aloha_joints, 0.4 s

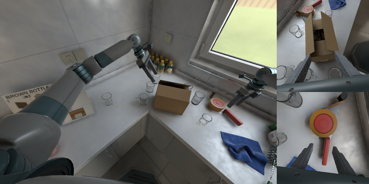R joints 78 54 -84 62 86 -84 -18, 681 -553 126, -1 1 -100, 45 -90 -1, 62. L joints 76 24 -63 77 97 -83 -46, 700 21 272, -6 -57 -82, -99 10 0, 76. Torso joints 767. Base. Head 12 46. Camera 136 15 693, 68 14 -72, 21 -98 0
[1.324, 0.417, -1.097, 1.342, 1.698, -1.446, -0.810, 0.60, 1.366, 0.946, -1.468, 1.089, 1.499, -1.459, -0.321, 0.48, 0.767, 0.000, 0.000, 0.000, 0.208, 0.803]

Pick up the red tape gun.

[1.324, 0.417, -1.098, 1.341, 1.698, -1.447, -0.810, 0.60, 1.327, 0.939, -1.464, 1.030, 1.491, -1.419, -0.402, 0.47, 0.767, 0.000, 0.000, 0.000, 0.207, 0.803]
